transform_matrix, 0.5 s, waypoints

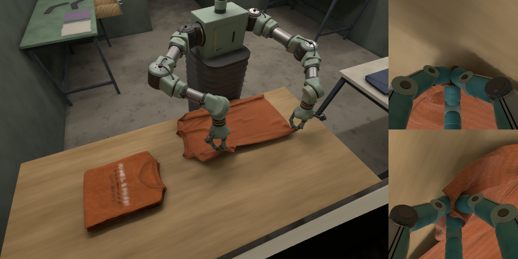R 593 -314 119, 29 -3 -96, -95 9 -29, 2, tips 0 -8 147, 9 5 146, -7 5 147. L 644 160 58, 13 -2 -99, 81 -58 12, 1, tips 0 5 147, 8 -6 147, -9 -6 145. Base. Camera 970 -626 893, -55 26 -79, 45 89 -2
right matrix: -0.098 -0.953 0.285 0.593 -0.995 0.092 -0.035 -0.314 0.007 -0.287 -0.958 0.119; gripper: 0.002; thumb: 0.000 -0.008 0.147; index: 0.009 0.005 0.146; middle: -0.007 0.005 0.147
left matrix: 0.577 0.806 0.131 0.644 0.814 -0.580 -0.016 0.160 0.063 0.116 -0.991 0.058; gripper: 0.001; thumb: 0.000 0.005 0.147; index: 0.008 -0.006 0.147; middle: -0.009 -0.006 0.145
base: 0.000 0.000 0.000

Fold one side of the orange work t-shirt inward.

right matrix: -0.098 -0.944 0.314 0.610 -0.995 0.091 -0.035 -0.316 0.004 -0.316 -0.949 0.106; gripper: 0.040; thumb: 0.000 0.022 0.126; index: -0.025 -0.014 0.116; middle: 0.028 -0.016 0.113
left matrix: 0.576 0.804 0.145 0.648 0.814 -0.580 -0.015 0.159 0.072 0.126 -0.989 0.052; gripper: 0.039; thumb: 0.000 -0.025 0.125; index: -0.028 0.016 0.113; middle: 0.022 0.012 0.117
base: 0.000 0.000 0.001
